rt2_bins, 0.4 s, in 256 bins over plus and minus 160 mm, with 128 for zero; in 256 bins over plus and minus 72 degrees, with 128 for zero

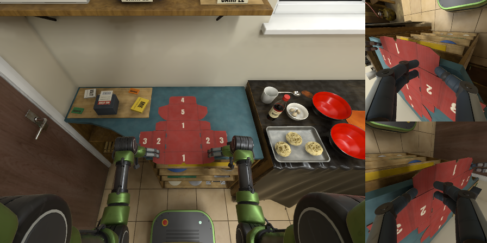R 446 -165 31, 13 64 -76, -12 77 62, 31, tips 0 -26 146, 12 23 147, -12 23 147. L 444 153 31, 14 -63 -76, 10 77 -63, 31, tips 0 26 145, 12 -22 146, -12 -22 146. Base. Head 0 57. Camera 100 0 906, 54 0 -84, 0 -100 0

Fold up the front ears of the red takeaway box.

0 129 133 145 128 128 128 210 128 128 128 128 128 128 128 128 128 128 123 145 128 128 128 212 128 128 128 128 128 128 128 128 128 128 128 128 128 128
